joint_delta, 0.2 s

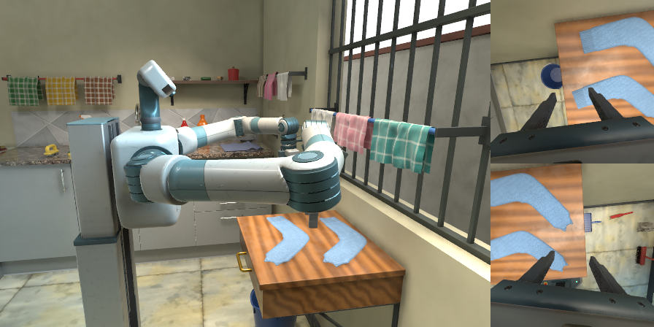R joints 98 42 -85 115 -80 97 -93, 534 -192 993, -1 0 -100, -23 -97 0, 88. L joints 97 43 -88 108 93 -93 68, 591 217 966, 6 0 -100, 4 -100 0, 81. Torso joints 639. Base. Camera 203 -1046 1372, 14 96 -23, 99 -15 -1

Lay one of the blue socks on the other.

R482469480444466479564489 L476454489454447531513488 B500500500
